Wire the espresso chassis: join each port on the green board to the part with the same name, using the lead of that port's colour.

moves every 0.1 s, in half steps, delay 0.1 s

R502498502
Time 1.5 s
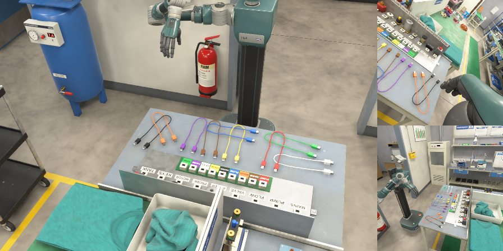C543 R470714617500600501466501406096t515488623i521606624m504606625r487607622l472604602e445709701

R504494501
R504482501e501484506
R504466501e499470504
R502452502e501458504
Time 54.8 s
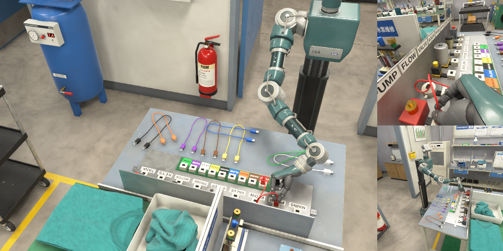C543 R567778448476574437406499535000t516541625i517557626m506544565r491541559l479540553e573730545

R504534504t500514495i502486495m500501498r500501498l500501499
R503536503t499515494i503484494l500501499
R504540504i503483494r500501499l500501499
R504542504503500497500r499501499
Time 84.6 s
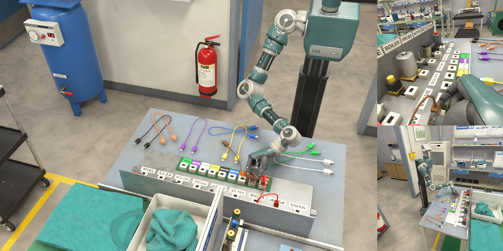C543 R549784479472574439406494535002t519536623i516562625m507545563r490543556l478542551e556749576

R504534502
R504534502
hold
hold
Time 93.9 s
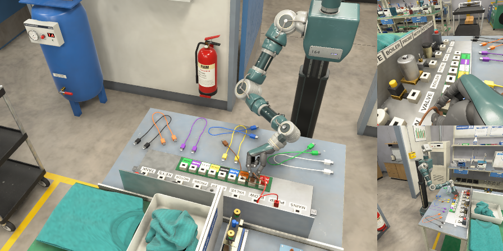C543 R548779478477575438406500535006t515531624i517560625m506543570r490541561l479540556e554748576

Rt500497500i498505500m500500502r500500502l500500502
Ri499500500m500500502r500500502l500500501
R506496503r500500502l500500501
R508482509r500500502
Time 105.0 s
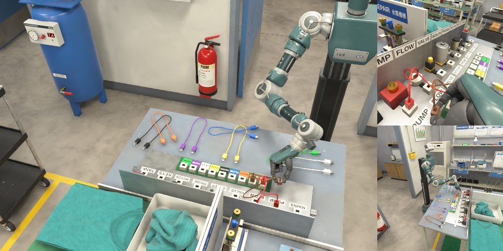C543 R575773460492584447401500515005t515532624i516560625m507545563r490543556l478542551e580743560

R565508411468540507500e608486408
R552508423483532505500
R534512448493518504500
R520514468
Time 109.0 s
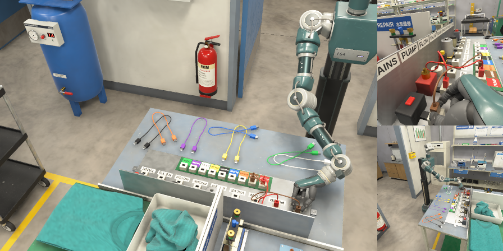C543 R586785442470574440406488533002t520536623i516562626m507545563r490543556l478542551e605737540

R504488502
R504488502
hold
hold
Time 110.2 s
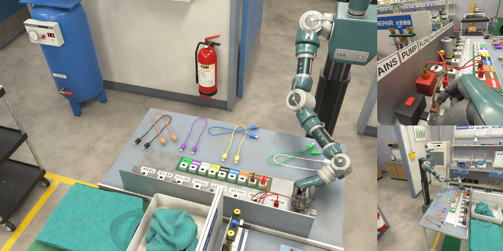C543 R586785442470575441406489533004t519535624i519562626m507545563r490543556l478542551e604737540

Rt500499499i499501499
Rt500498499i499502499
Rt499493500i499506499m500499503r500498502l500499502
Rm500500504r500499503
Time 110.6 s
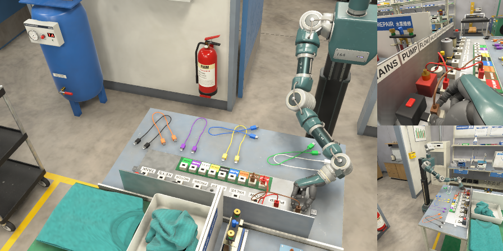C543 R586784442470575441406489533007t517532623i515564625m507545563r490543556l478542551e603737540

Rt498495501i500502500m500498507r500498507l501498505
Rm499499507r500500505l500499504
R503494503m499500503r500499503l500500503
R505482506m500500502r500500502l500500502
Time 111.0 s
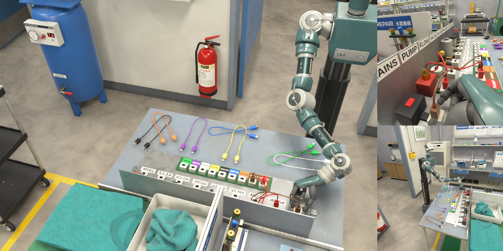C543 R586784442470575441406489533015t516526624i515569625m507543570r490541562l478540556e603737540

R505468512m500500502r500500502
R508452517m500500502r500500502l501500502
R507436523m500500502r500500502
R510416523m500501502l501500501
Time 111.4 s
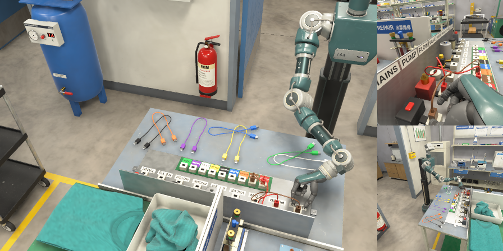C543 R587777444470575441406489533015t515525624i515569625m506543572r490541565l478540558e599738543

R509408525r500499501l500499501e467490503
R509414519e473484497
R506434513
R504466507
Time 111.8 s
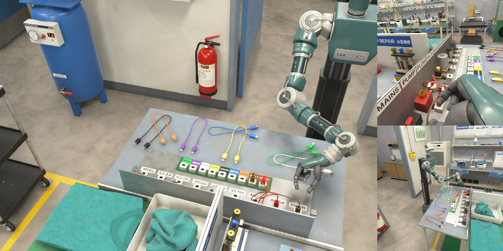C543 R588762448470575441406489533016t515525624i515568625m506544574r490540566l478539559e594737543

hold
hold
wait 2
R504498502
hold
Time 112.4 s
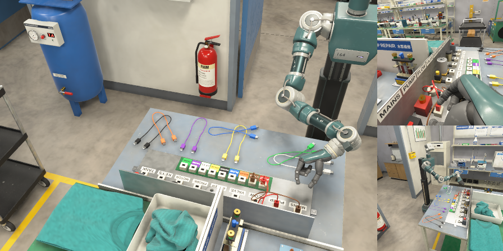C543 R589758449470575441406489533016t515525624i515568625m506544574r490540566l478539559e593736543

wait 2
B500498500
B500489500
B500476499
B500462499
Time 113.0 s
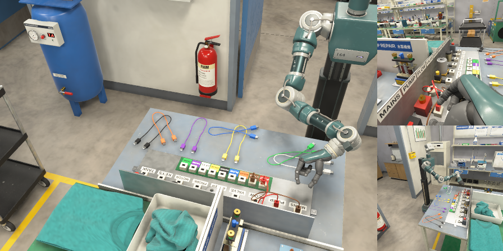C543 R588758449470575441406488533016t515525624i515568625m506544574r490540566l478539559e592736544

B499455498
R496500504 B499453498
B499459498
B500470499
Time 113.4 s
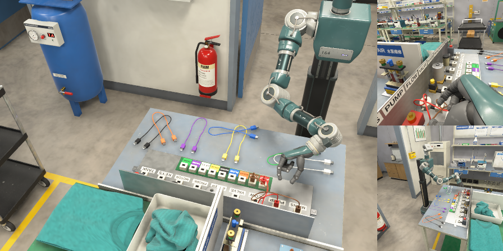C543 R568758456470575441406489534016t515525624i515568625m506544574r490540566l478539559e572736551

B500485499
hold
hold
hold
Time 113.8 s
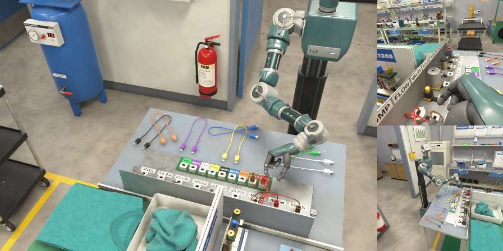C543 R563758458470575441407489534016t515525624i515568625m506544574r490540566l478539559e568736552

hold
hold
hold
hold
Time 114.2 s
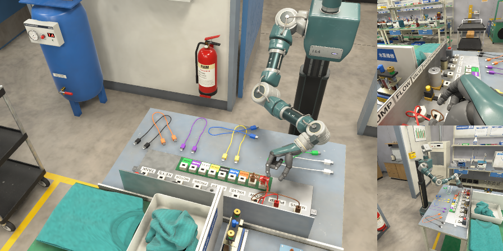C543 R563758458470575441407489534016t515525624i515568625m506544574r490540566l478539559e569736552

hold
R498480504509488498500t500498500i500502500
R490462509517472492500t500496500i500504500
R468446527523454484500
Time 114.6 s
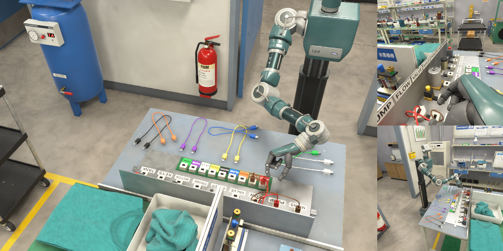C543 R563756458474577442405489528017t515525624i515569625m506544574r490540566l478539559e565735554

R450444546527440476500
R435450559530430483500e379474575
R432464565533428497500
R433482566532428508500
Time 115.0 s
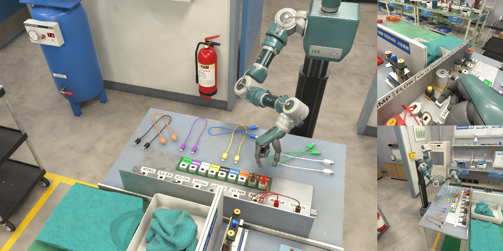C543 R555747466503588452400499492021t515522624i515572625m506544574r490540566l478539559e548733564

R436490567531426513500
R435498568528426515500
R435504568525426518500
R436510569520426519500
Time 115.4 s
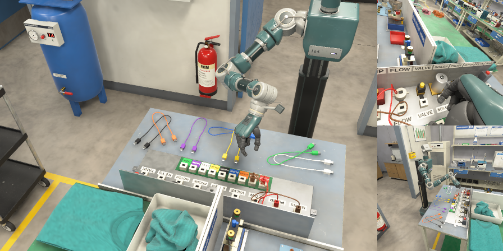C543 R541745481515596478417500444022t515521624i515572625m506544574r490540566l478539559e530725581

R438512568517424522500e448450594
R439518570513424523500
R439522570510424523500
R439524570506424522500
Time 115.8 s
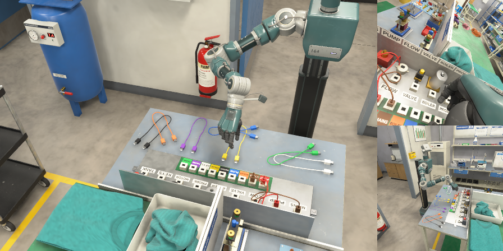C543 R526749497505600498463500407022t515521624i515572625m506544574r490540566l478539559e517714604

R439526570502422520500
R442532570499422520500
R442536570498422518500
R443538565496424517500
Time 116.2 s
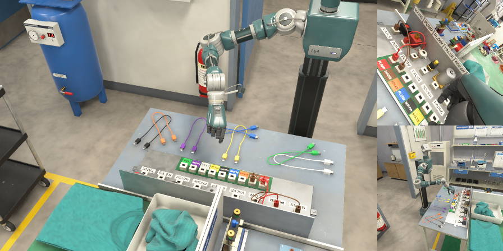C543 R514754509494600499510500400022t515522624i515572625m506544574r490540566l478539559e515707616

R445540564495424513500
R446548563494422511500
R446554563494420508500
R449562557495420507500
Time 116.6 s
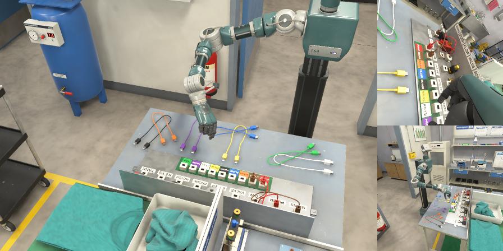C543 R502762522487599491559500419022t515521624i515572625m506544574r490540566l478539559e515705622

R454568550494424505500
R469568537496438504500
R482562525499456501500
R494546514501476501500
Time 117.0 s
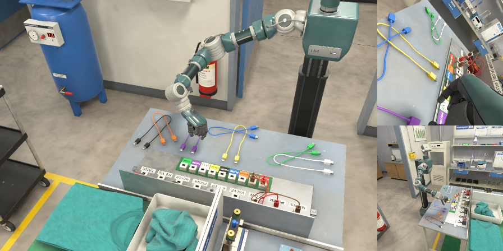C543 R492776532492598481591499458022t515521624i515572625m506544574r490540566l478539559e517713614

R498534507
R501516504
hold
hold
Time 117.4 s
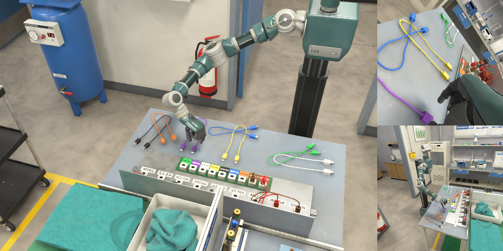C543 R491783534494598480595499468022t515521624i515572625m506544574r490540566l478539559e518717609

hold
R502518496
R498534491t500502500i500498500
R499542493t500504500i500497500
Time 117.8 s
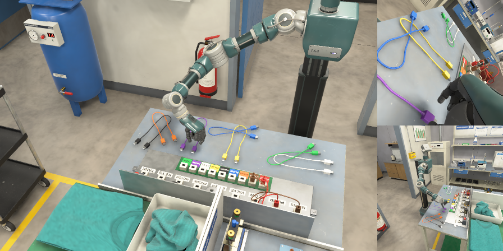C543 R490786534494598481595499468022t515522624i515572625m506544574r490540566l478539559e519717608

R502532496499502501500t500501500i500499500
R503524500t500503500i500497500
R503514503t500501500
R504508502t500503500i500497500
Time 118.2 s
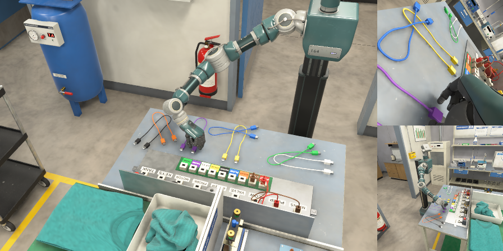C543 R490793533494598480594499467016t515525624i515569625m506544574r490540566l478539559e521721604

R504504502t499500500i500499500
Rt500504499i500496499
Rt499500500i499500500
Rt500502500i500498500
Rt500503501i500497501
Rt500504500i500496500
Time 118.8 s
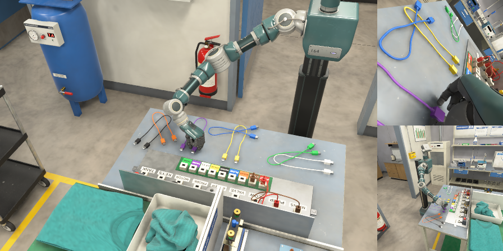C543 R490793533493598480594500467014t515526624i515567625m506544574r490540566l478539559e521721603

Rt500505500i500495500
R503502500t500506500i500493500
hold
Rt500507500i501494500
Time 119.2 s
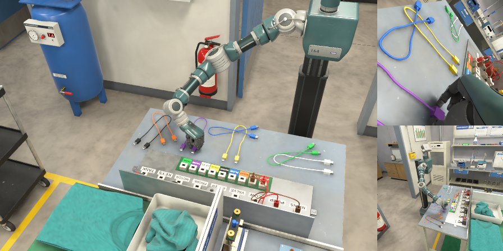C543 R490793533493598480594500467010t515528625i515562626m506544574r490540566l478539559e521721603

Rt500508499i501492499
Rt500505499i501496499
Rt501510497i502492497m500500499r500500499l501500499
Rt501515495i502487495m500500497r500500497l501500497
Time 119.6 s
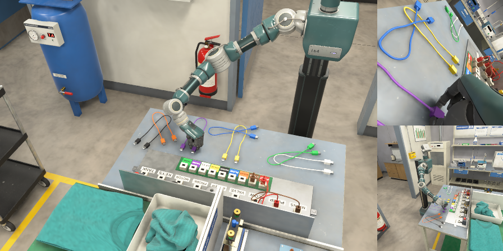C543 R490793533493598480594500467007t515530626i516559627m506544574r490540566l478539559e521721603

Rt501517495i502485495
Ri502486495m500500497r500500497l501500497
R504502502t502516495m500500497r500500497l501501498
Rm500500497l501501498
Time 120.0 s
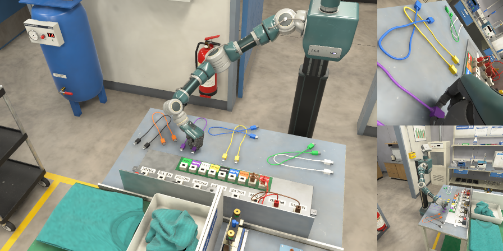C543 R490793533493598480594500467006t515530625i516558626m506544571r490540562l479539556e521721603

Rm500500497r500500497l500500498
hold
R504502502500504500500t502515496i502488496m500500497r500501497l500500498
R506502503494522503500t502513497i502490497m500500497l500501498
R506500503487540507500t502512497i501491497m500500497e491494582
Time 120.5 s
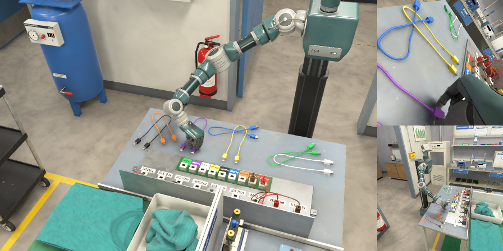C543 R490793532493598480594500465006t515530625i516558626m507544566r491541558l479540553e521721603

R507500505485548508500t502511497i501492497m500500497r499501499l500501499
R507500502487546507500t502510498i501493498m500501499l500501499
R506500500491530505500i501493498r499501500l500501500
R504502499t502509498m500500501
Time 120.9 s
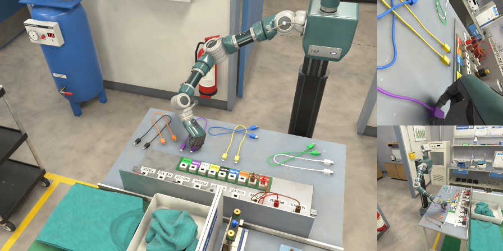C543 R490793533481595476579500438006t515530625i516558626m507545564r490542557l478541552e519719620

R504504502491502505500m500499502l500500501
R506504503484500512500i500494498r500500501
R508508506472500523500t501509498l501499501
R508508506462498529500m500500501r500500501
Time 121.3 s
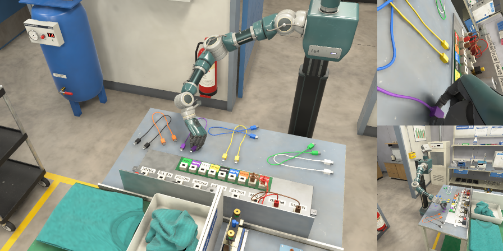C543 R490793533472590466577500436006t515530625i516559626m507544566r490542558l478541553e520718628

R510510507456498535500
R508510506457500534500
R505508506466502528500
R504506504475500520500
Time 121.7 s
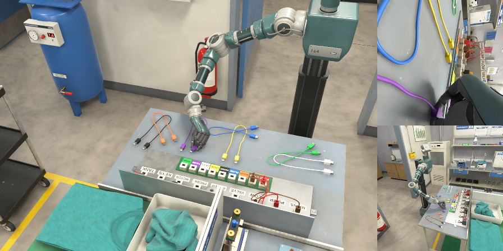C543 R491794533456571446578499437006t514530625i516559626m507544566r490542559l479541553e524722637

R503502503485500514500
hold
hold
Ri501492498m500500501r500500501l500500501
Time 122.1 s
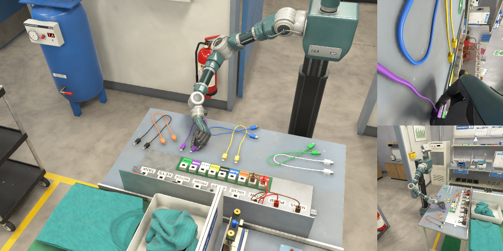C543 R491794533451563440577500437006t515531625i516559626m507544566r490542559l479541553e530729641

hold
R503494500m499500500r500501500
R503484500500502497500t502509498m500500499r500500499l501500499
R502472496503510489500e480466502
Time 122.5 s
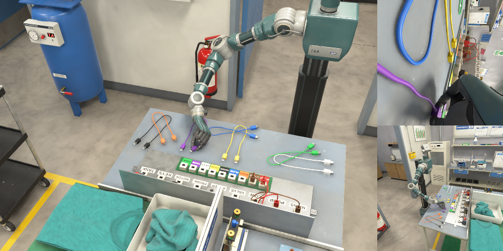C543 R491794533451563440577500437006t515531625i516559626m506544567r490542559l478541554e530728641

R502462493505522479500e466442499
R503456489510534464500
R503456486513542452500
R501458483515546448500i502490497m500500499r500501499
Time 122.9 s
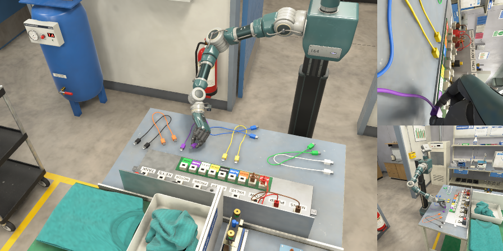C543 R491787532454575452564490424006t516531625i515559626m507544566r490542559l479541553e523717641

R499462484516544450500
R498462486516544450500i501491497
R496464484515544448500
R498466480515546445500
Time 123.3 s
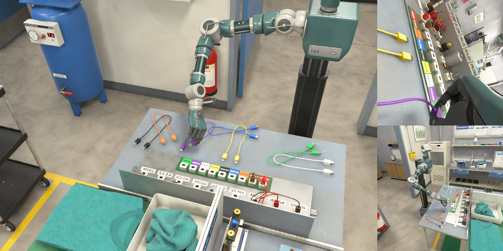C543 R490779529475594476528483405006t516531625i516559626m507544565r490542558l479541553e515699632

R497466476517548444500
R495466474517550444500
R494468473515552445500
R496474471512554445500
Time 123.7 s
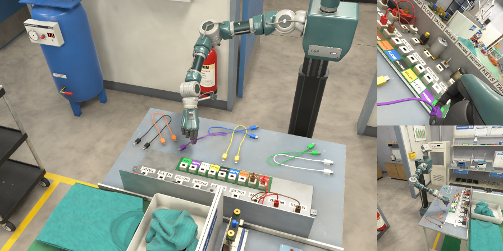C543 R489774525503599489493489401006t516531625i516559626m507544565r490542558l479541553e514700628

R494474470511556450500
R494476470509558451500
R496480471508562455500
R497484470506564459500
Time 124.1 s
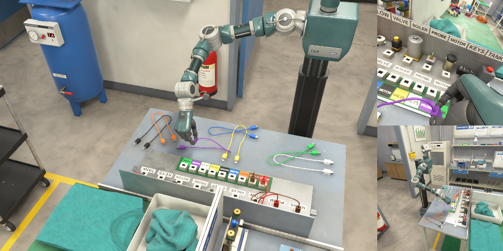C543 R489769519533594489454506411006t516531625i516559626m507544565r490542558l479541553e514703621

R497486470503568465500
R500490470498570472500t501511497i502490497
R501494469497572479500t500509497i501492497
R504498469495574486500t501511497i502490497
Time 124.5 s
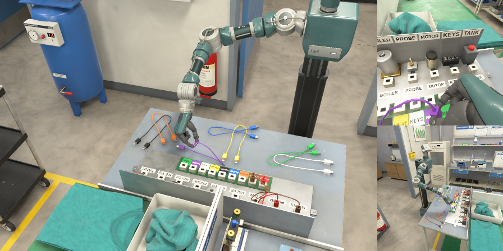C543 R488767511544584468418522447006t515531625i516559626m507544565r490542558l479541553e514703618

R506504471492574494500t500510497i501491497
R507510472489574502500t501512497i502489497m500501499r500500499l500501499
R505516473485574511500t501513496i502487496m500501498
R507522475484572521500t502515496i502486495r500501498l500501499
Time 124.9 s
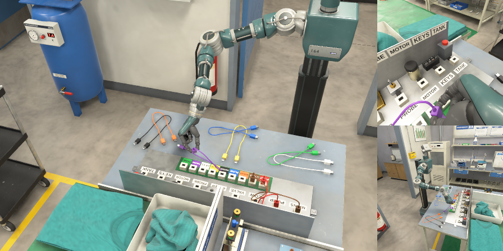C543 R488768505525581448403521487006t515531625i516559626m507545565r490542557l479541552e514706615

R508528479482568528500t502516495i502484494l500500499
R509530483483558529500
R508528490485542525500t502517495
R504522496491526517500t502514496i502486496m500500499
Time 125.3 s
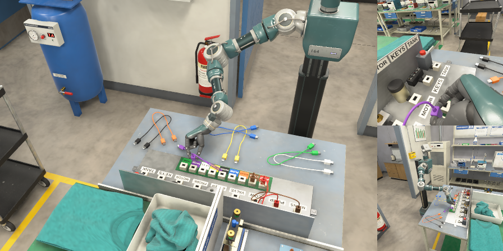C543 R488774500482574435405503530006t515531625i516559626m507545563r490543556l478541551e521721604

R503518500497512508500t502513496i502488496
R501508499t501508498i501492498
Rm500500501r500500501
Rr500499501l501500501
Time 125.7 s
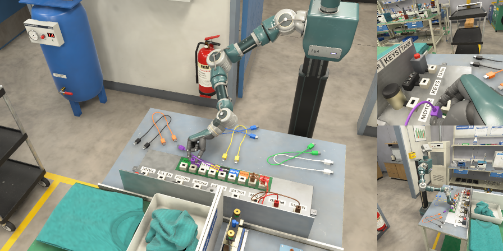C543 R487777500476572436406500535006t515531625i516559626m507545563r490543556l478541551e522724602

Rm500499502
hold
hold
hold
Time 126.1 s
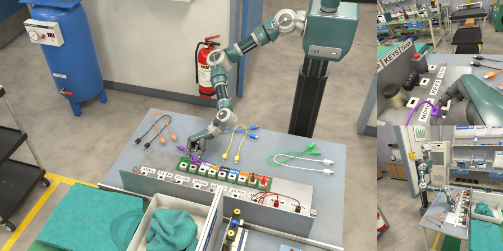C543 R487777500476573436406500535006t515531625i515559626m507544564r490542557l479541552e523724602

R501506501497504503500t502510497i502489496r500500501l500500501
R499512501497506506500t502515496i503485495
R499516501t502516495i503484494m500501499r499501499l500500499
R500514500
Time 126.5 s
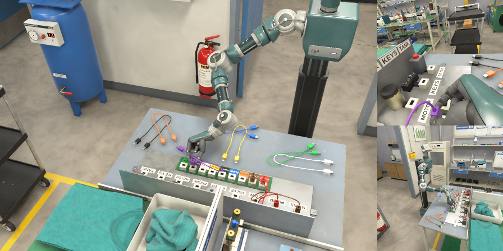C543 R487778500473571435407498537005t515531625i516559626m507544565r490542558l478541553e523725602

R501514501
R504512502m500500499
R503510503
R503510503
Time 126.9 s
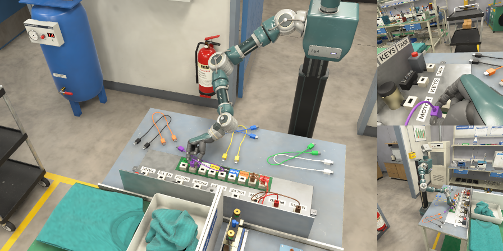C543 R487781500473571435407498537006t515531625i516559626m507545563r489543556l478541551e524727601

hold
R503504500t502517495i502483494r500500499
Rt502520493i503480492
R503502500t502523492i504477490
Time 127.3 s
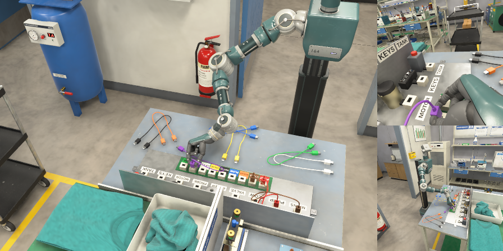C543 R487782500472571435407498538005t516531625i516559626m507545563r490543556l478541551e525727601

Rt503527489i505473487
R503504503t503530488i506470486
R504506504t503531487i506470485
R504508504
